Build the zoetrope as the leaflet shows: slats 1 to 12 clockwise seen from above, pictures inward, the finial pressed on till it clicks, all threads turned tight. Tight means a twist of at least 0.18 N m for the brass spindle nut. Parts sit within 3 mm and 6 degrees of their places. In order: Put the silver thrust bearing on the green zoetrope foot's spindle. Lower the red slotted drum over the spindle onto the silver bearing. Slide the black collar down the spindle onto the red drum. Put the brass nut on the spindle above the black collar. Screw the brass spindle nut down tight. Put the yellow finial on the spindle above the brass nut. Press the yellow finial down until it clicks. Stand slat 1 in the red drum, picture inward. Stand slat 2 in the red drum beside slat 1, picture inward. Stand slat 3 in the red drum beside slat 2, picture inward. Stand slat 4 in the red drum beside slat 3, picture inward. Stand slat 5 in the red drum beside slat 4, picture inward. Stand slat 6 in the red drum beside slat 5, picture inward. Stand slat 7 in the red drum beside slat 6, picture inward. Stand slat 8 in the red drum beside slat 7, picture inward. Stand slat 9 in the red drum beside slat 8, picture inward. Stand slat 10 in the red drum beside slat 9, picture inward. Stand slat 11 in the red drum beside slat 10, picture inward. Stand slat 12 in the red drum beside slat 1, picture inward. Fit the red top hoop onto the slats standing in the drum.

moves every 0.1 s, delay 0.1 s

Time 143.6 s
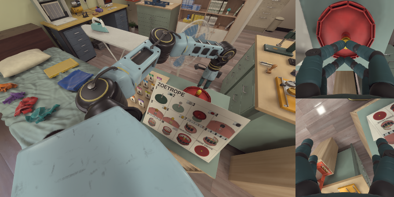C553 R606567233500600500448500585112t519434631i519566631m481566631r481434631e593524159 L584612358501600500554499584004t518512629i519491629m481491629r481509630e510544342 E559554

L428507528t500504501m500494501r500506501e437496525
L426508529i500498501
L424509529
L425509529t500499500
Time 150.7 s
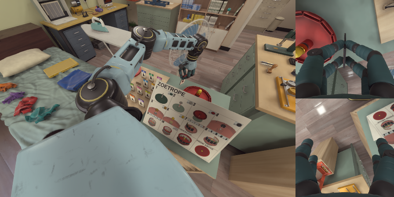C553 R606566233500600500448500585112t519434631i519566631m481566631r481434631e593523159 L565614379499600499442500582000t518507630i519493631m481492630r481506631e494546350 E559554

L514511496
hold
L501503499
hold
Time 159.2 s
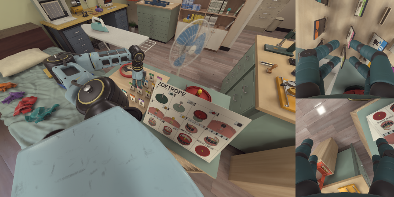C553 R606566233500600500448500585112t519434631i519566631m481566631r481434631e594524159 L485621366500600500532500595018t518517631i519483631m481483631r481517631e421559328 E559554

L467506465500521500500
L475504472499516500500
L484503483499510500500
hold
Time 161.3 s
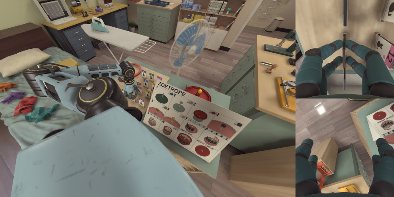C553 R607566233500600500448500585112t519434631i519566631m481566631r481434631e594524159 L474635355500600500554500584001t518507632i519490632m481490632r481509631e412560314 E559554

Lt500492496i500512495m500511495r500491496
Lt500485492i500521489m500520489r500482490
Lt500482490i500526485m500526485r500476485
L499498499r500477486
L499488499m500524486
L500476499
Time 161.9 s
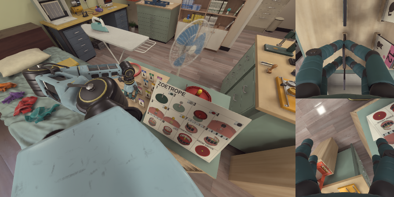C553 R607566233500600500448500585112t519434631i519566631m481566631r481434631e594523159 L474635355500600500554500584000t518505631i519491631m481492631r481506630e412560313 E559554

L504461503500498500500e499498499
L509451507500496500500e503500506
L520449517500491501500e512502523
L531452527500486501500
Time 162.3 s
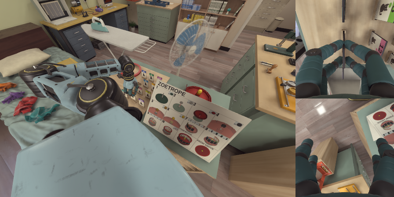C553 R607566233500600500448500585112t519434631i519566631m481566631r481434631e594523159 L475625355500600500553500585000t518505631i519491631m481492631r481506630e412559313 E559554

L543461536500481500500
L553469540500478500500
L561477539500476500500
L565482535501474500500
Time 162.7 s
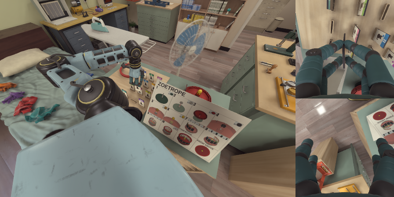C553 R607566233500600500448500585112t519434631i519566631m481566631r481434631e594524159 L486613365500600500538500593000t518505631i519491631m481492631r481506630e420558326 E559554

L568485531501473500500
L569486527501473500500
L571487523501473499500
L572487519501473499500
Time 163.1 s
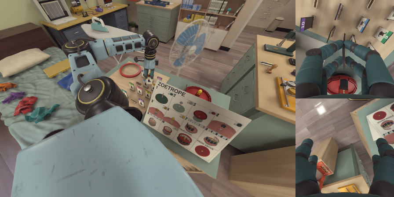C553 R606566233500600500448500585112t519434631i519566631m481566631r481434631e594524159 L506608376499600499511501599000t518505631i519491631m481492631r481506630e437552343 E559554

L573487515502472499500e568480523
L574487510501472499500
L575486505502472499500
L576486501502473499500
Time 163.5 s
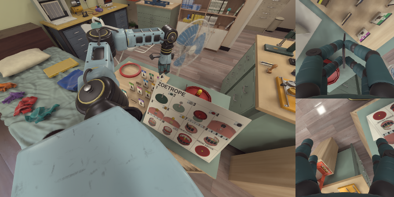C553 R606566233500600500448500585112t519434631i519566631m481566631r481434631e593524159 L528604381499600499482501598000t518505631i519491631m481492631r481506630e458546351 E559554

L576486496502473499500
L576487491501474499500
L571489488501476499500
L563492487501478499500
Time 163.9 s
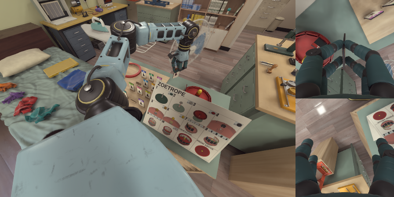C553 R606566233500600500448500585112t519434631i519566631m481566631r481434631e593523159 L551600381499600499455500589000t518505631i519491631m481492631r481506630e480542352 E559554

L548503489501483499500
L532516492501488499500
L517535496
L507549498
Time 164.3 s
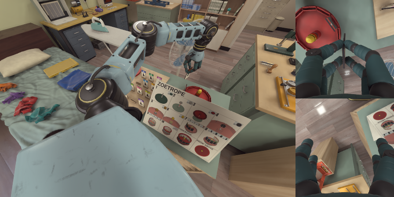C553 R606566233500600500448500585112t519434631i519566631m481566631r481434631e593523159 L568600378499600499438500579000t518505631i519491631m481492631r481506630e497542348 E559554

L501550500
L499542500
L499528499
L498515499
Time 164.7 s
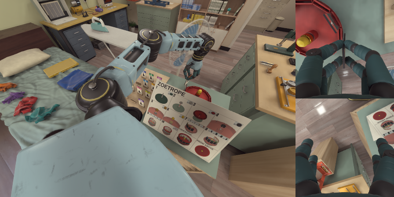C553 R606566233500600500448500585112t519434631i519566631m481566631r481434631e593523158 L570614378500600500436500577000t518505631i519491631m481492631r481506630e500547347 E559554

hold
hold
hold
L499500499t500484492r500477486
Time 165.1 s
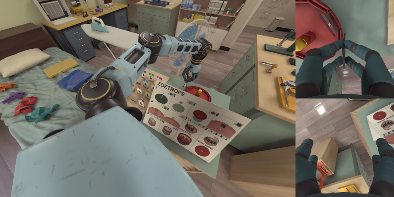C553 R606566233500600500448500585112t519434631i519566631m481566631r481434631e593524159 L570618378500600500436500577000t518505631i519491631m481492631r481506630e500549348 E559554

hold
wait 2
L500500497
L501500495499501499500
L502501494
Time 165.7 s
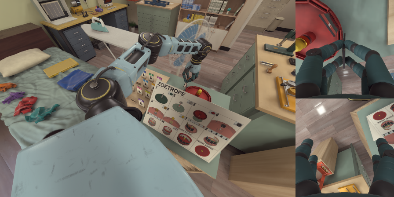C553 R606566233500600500448500585112t519434631i519566631m481566631r481434631e593523159 L570618378500600500436500577000t518505631i519491631m481492631r481506630e500549347 E559554

L503502493499501498500
L503503493
L503503493
L502504494499501499500
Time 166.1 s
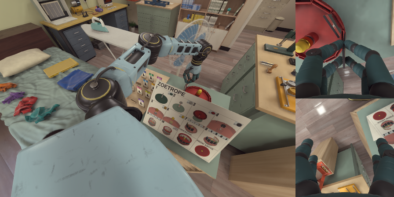C553 R606566233500600500448500585112t519434631i519566631m481566631r481434631e593523159 L571619376502600499437502578000t518505631i519491631m481492631r481506630e500550348 E559554

L501505496
L500506497
L499506498500500499500
L499506499
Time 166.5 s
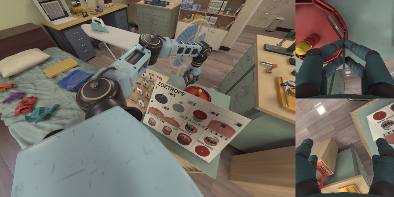C553 R606566233500600500448500585112t519434631i519566631m481566631r481434631e593523159 L572621375502600498438503578000t518505631i519491631m481492631r481506630e501550347 E559554

L499507499
L499507499
L499507499
L499507499
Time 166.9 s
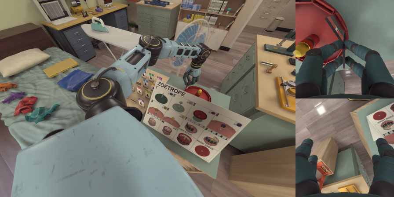C553 R606566233500600500448500585112t519434631i519566631m481566631r481434631e593523159 L572623375503600498437503578000t518505631i519491631m481492631r481506630e501551347 E559554

L499506499
L499505499
hold
hold
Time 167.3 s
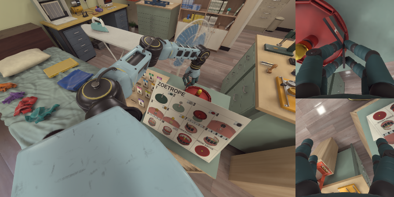C553 R606566233500600500448500585112t519434631i519566631m481566631r481434631e593523159 L572625375503600498437503578000t518505631i519491631m481492631r481506630e501552347 E559554

hold
L494500495500492500500e497495502
L490499490500485500500
L487499486500478500500
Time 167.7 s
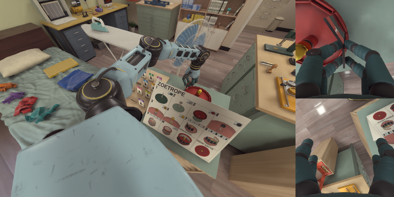C553 R606566233500600500448500585112t519434631i519566631m481566631r481434631e593524159 L572626374503600498435503576000t518505631i519491631m481492631r481506630e501552347 E559554

L486499484500476500500
L486499483500475500500
L487499482500475500500
L489500481499475500500
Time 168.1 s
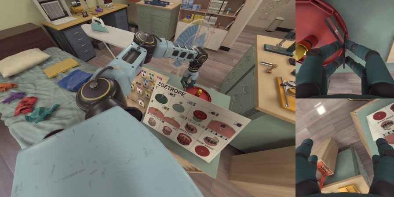C553 R606566233500600500448500585112t519434631i519566631m481566631r481434631e593524159 L568625370503600500418503557000t518505631i519491631m481492631r481506630e495550349 E559554

L491499482499476500500t500488495i500520490m500519490r500482490
L493499486499482500500t500496498i500507497m500507497r500494497
Lt500501500i500499500m500499500r500501500
Lt500503500i500497500m500497500r500503500
